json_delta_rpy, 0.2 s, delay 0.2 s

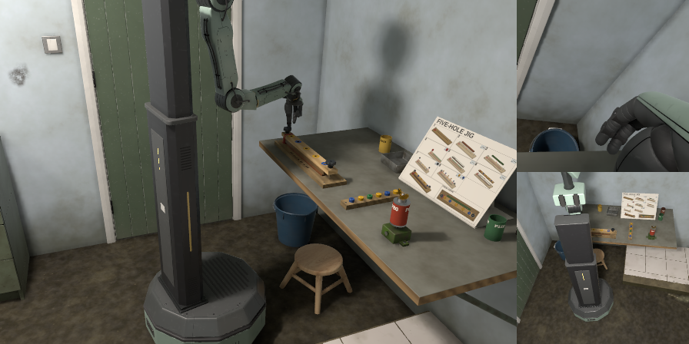R 564 147 101, 2 2 -100, 72 69 3, 52, tips 19 24 148, 30 96 150, 8 95 149, -13 48 79. Base. Camera -722 -1588 854, 48 76 -43, 85 -53 2

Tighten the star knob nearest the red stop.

{"arm": {"position": {"x": -1.4, "y": -7.8, "z": -0.3}, "rotation": {"roll": 0.0, "pitch": -0.1, "yaw": 1.7}, "grip": 0.54, "thumb": {"thumb_x": -0.1, "thumb_y": -1.8, "thumb_z": -0.1}}}
